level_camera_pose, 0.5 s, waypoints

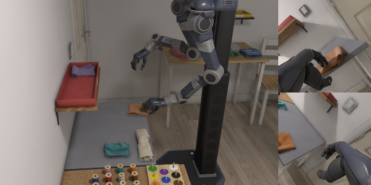R -3 740 1867, -18 98 -10, -85 -20 -49, 39, tips 15 20 124, 24 74 125, 6 74 125, -10 41 66, -22 39 59. L 55 935 1616, -56 83 1, 83 56 -1, 36, tips 16 -21 124, 23 -71 125, 6 -73 125, -10 -40 66, -21 -39 60. Base. Camera 942, 0 44 90, 100 0 0
R499685717482598490415480451039t500500500i500500500m500500500r500500500l500500500 L514734654444583501583556499036t500500500i500500500m500500500r500500500l500500500 B500500500

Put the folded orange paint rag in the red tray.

L514734654444583501583556499025t499493500i500505500m500506500
